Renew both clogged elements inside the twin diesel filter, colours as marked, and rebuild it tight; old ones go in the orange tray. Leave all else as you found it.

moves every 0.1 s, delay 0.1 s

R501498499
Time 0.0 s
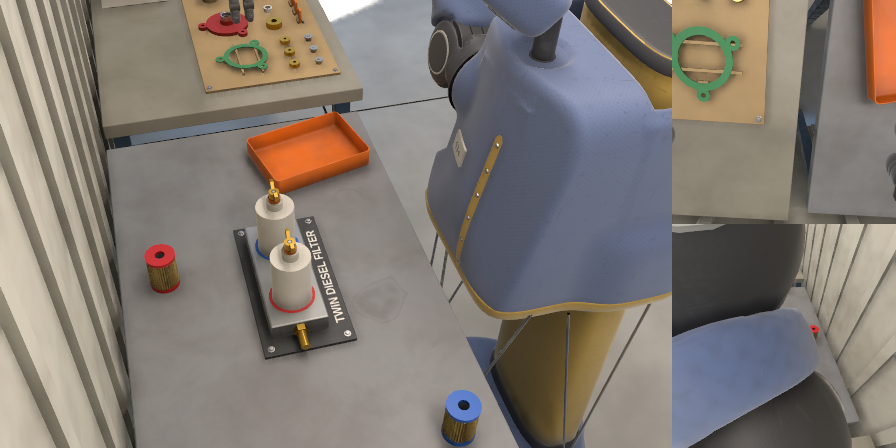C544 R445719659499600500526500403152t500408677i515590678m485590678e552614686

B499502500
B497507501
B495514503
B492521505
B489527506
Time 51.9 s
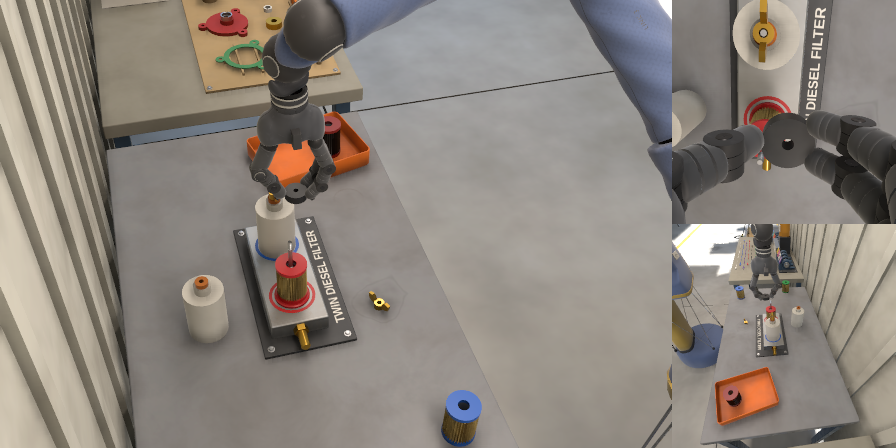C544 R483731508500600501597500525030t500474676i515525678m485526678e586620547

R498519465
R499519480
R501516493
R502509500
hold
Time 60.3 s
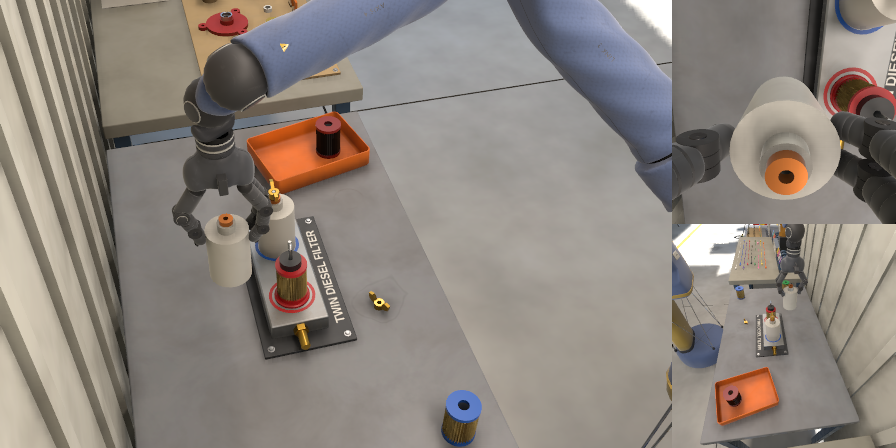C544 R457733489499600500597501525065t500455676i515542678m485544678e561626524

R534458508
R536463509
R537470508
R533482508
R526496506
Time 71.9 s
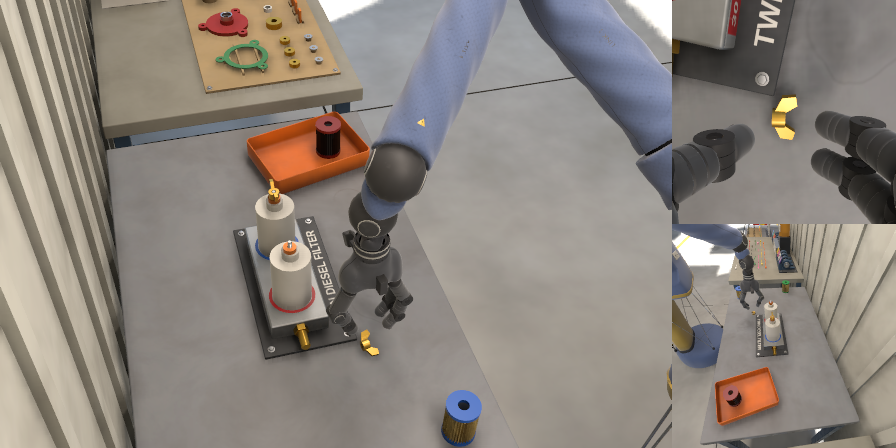C544 R516776473500600500591500541042t500467677i515532678m485532678e571637551

R511506503
R513511505
R513514505
R509514503
R505511501
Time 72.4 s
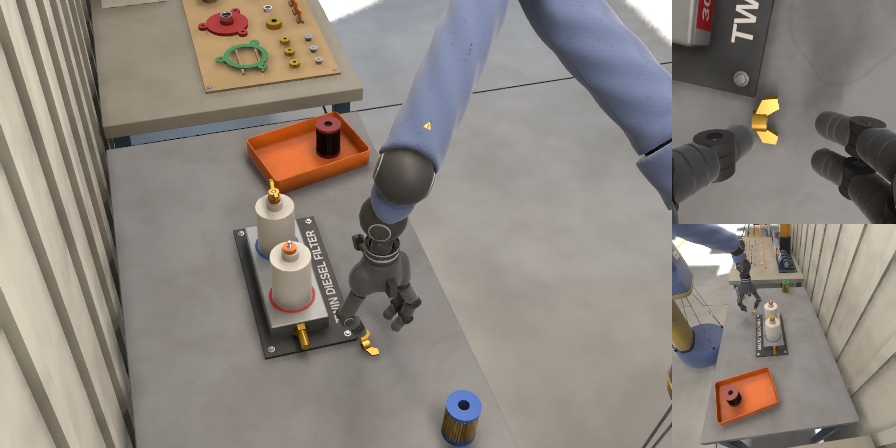C544 R521781475500600500591500541042t500467677i515532678m485532678e571640554

R502505500
R501500499
R501498499
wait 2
R501499499
R501500499
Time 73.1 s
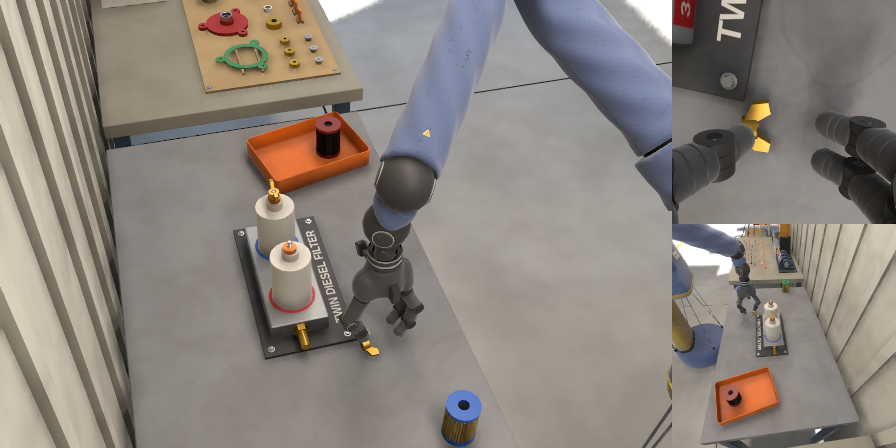C544 R522785475500600500591500541042t500467677i515532678m485532678e570642554

R501500500
R501500500
R501500500
R501501499
hold
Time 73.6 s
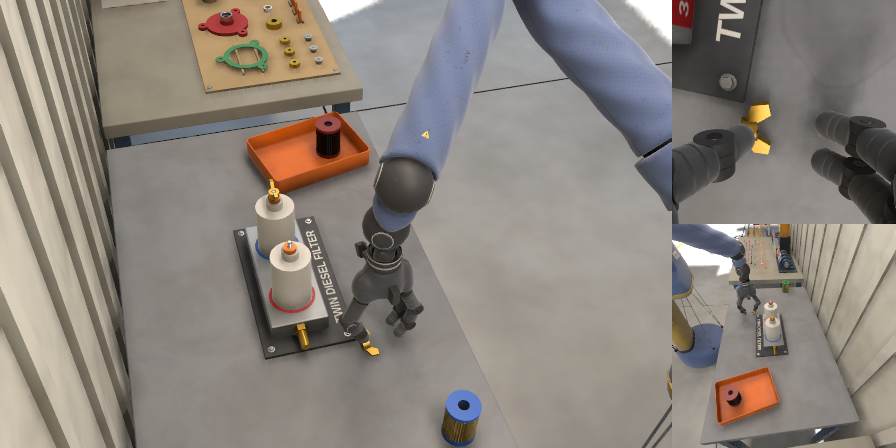C544 R522786475500600500591500541042t500467677i515532678m485532678e570642554

R502500500
R502500500
R501500500
R501500499
R501501499
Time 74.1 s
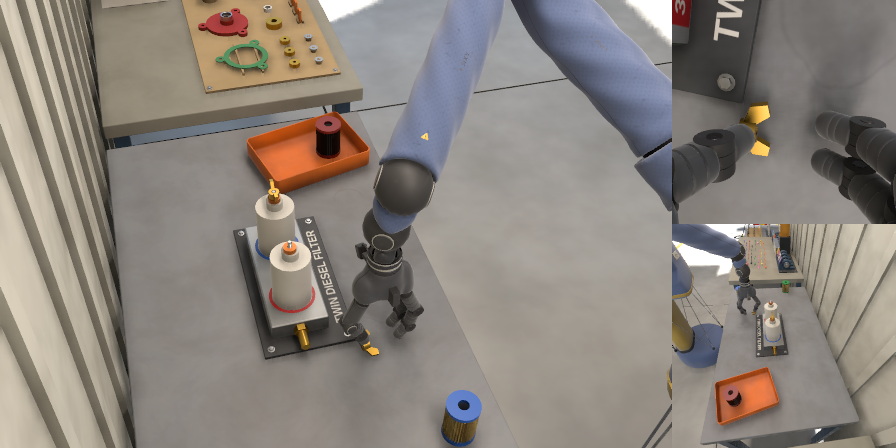C544 R522786475500600500591500541042t500467677i515532678m485532678e569642554

R501499500
hold
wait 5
Rt500499500
hold
R499500498
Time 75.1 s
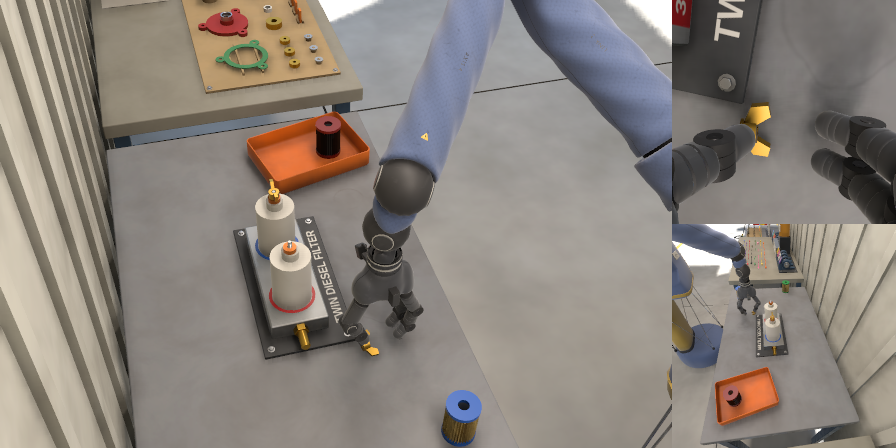C544 R522787475500600500591500541042t500467676i515532678m485532678e569643554

R496500497
R494500496
R495500497t500498501
R496500497
R496500497
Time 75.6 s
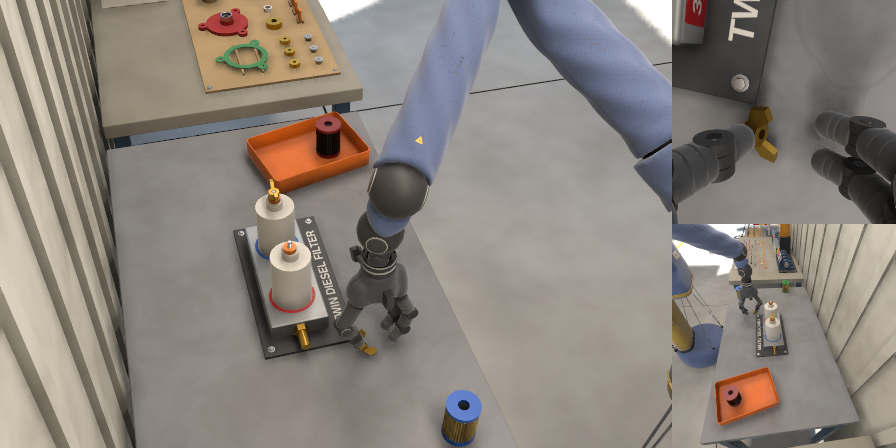C544 R519787474500600500591500541042t500467676i515532678m485532678e567642552

R495500496t500501500
R494501496
R494501496
R494499496
R493496495
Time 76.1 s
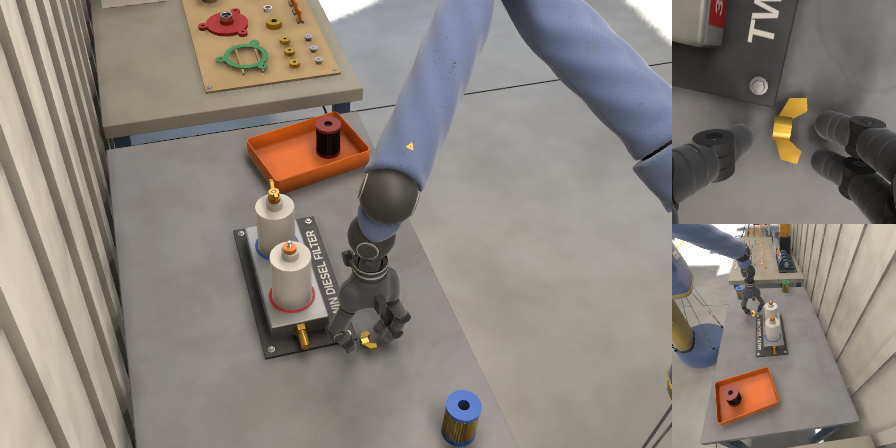C544 R516788472500600500591500541043t500466677i515532678m485532678e565642549

R493492496
R496485497
R498480498t500505499i500496500m500496500
R499479499t500506499
R498483499t500505500i500496500m500495500
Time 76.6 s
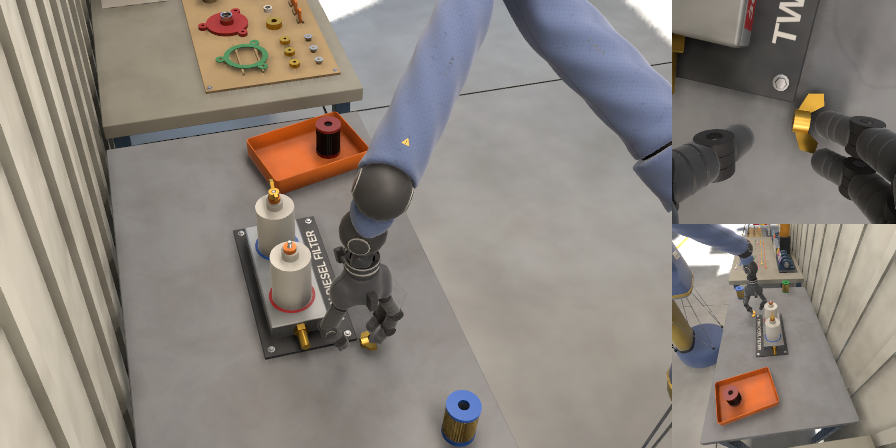C544 R512783471500600500591500541042t500467677i515531678m485531678e565639547

R499490499t500504500i500496500m500496500
Rt500500501i500499500m500499500
Rt500504499i500497499m500497499
Rt500502500i500498500m500498500
R500499499500501500500t500505498i500497499m500497499
